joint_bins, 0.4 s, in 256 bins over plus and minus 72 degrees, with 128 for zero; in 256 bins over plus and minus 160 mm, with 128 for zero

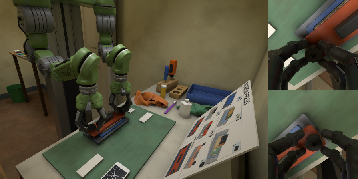R joints 2 -27 88 50 123 144 -114, 469 -209 68, 0 0 -100, -57 -82 0, 27, tips 18 -22 147, 18 21 146, -18 22 147, -18 -22 146. L joints -32 -10 86 31 50 -135 134, 457 -40 68, -1 0 -100, -62 -78 0, 15, tips 18 15 147, 18 -16 147, -18 -16 147, -18 16 147. Torso joints 658. Base. Camera 875 -461 430, -57 71 -40, 77 64 4

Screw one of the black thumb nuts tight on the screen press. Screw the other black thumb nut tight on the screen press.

128 130 126 130 125 131 93 29 128 134 128 128 122 128 128 121 128 128 133 128 128 128 130 126 127 129 127 0 128 127 128 128 130 128 128 129 128 128 126 128 126 128 128 128
